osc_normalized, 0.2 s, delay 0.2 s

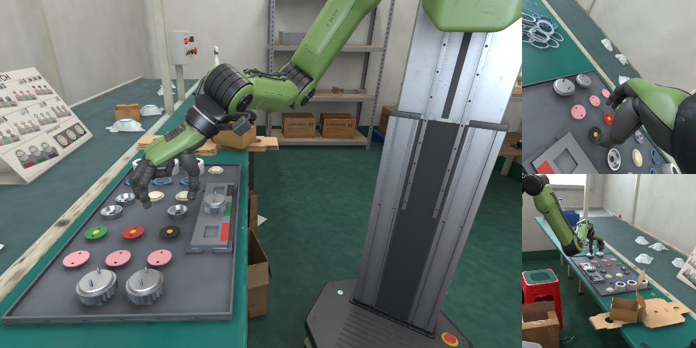R 492 -397 873, 2 -12 -99, 82 -56 8, 64, tips 15 7 125, 23 86 126, 6 86 125, -10 40 66. Base. Camera 820 0 1150, -77 -47 -43, -53 85 1

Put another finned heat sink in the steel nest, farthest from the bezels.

[0.280, -0.005, -0.077, 0.037, 0.005, 0.035, -0.33, 0.000, 0.000, 0.000, 0.000, 0.000, 0.000, 0.000, 0.000, 0.000, 0.000, 0.000, 0.000, 0.000, 0.000, 0.000]
